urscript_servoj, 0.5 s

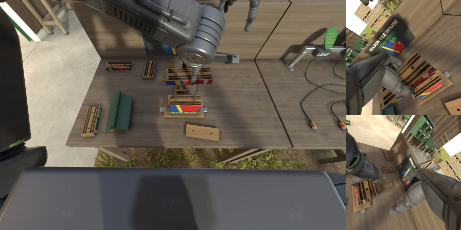R joints 136 52 -109 108 112 -63 15, 483 -148 401, 0 0 -100, 76 64 0, 74, tips 13 -4 105, 17 83 105, 3 82 105, -11 82 102, -23 80 90. L joints 128 7 -113 113 82 -68 107, 439 -60 255, -1 1 -100, -100 1 1, 52, tips 13 -6 105, 17 -71 105, 3 -70 105, -11 -70 102, -23 -70 92. Torso joints 714. Base. Camera 119 -1 565, 47 1 -88, 1 -100 0
servoj([2.3754, 0.9043, -1.9103, 1.8828, 1.9570, -1.0921, 0.2625]) # right
rq_move(22) # right
set_thumb([0.013, -0.004, 0.105]) # right
set_index([0.017, 0.083, 0.105]) # right
set_middle([0.003, 0.082, 0.105]) # right
set_ring([-0.011, 0.082, 0.102]) # right
set_little([-0.023, 0.080, 0.090]) # right
servoj([2.2334, 0.1189, -1.9688, 1.9763, 1.4317, -1.1943, 1.8659]) # left
rq_move(90) # left
set_thumb([0.013, -0.006, 0.105]) # left
set_index([0.017, -0.071, 0.105]) # left
set_middle([0.003, -0.070, 0.105]) # left
set_ring([-0.011, -0.070, 0.102]) # left
set_little([-0.023, -0.070, 0.092]) # left
set_torso([0.714])
set_base([0.000, 0.000, 0.0000])

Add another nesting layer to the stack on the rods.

servoj([2.3763, 0.9057, -1.9100, 1.8845, 1.9572, -1.0923, 0.2631]) # right
rq_move(20) # right
set_ring([-0.010, 0.083, 0.102]) # right
set_little([-0.023, 0.083, 0.088]) # right
servoj([2.1980, 0.1069, -1.9919, 1.9319, 1.3934, -1.1779, 1.8517]) # left
rq_move(136) # left
set_thumb([0.013, -0.036, 0.100]) # left
set_index([0.017, -0.054, 0.103]) # left
set_middle([0.004, -0.060, 0.104]) # left
set_ring([-0.010, -0.065, 0.102]) # left
set_base([0.000, 0.000, -0.0003])
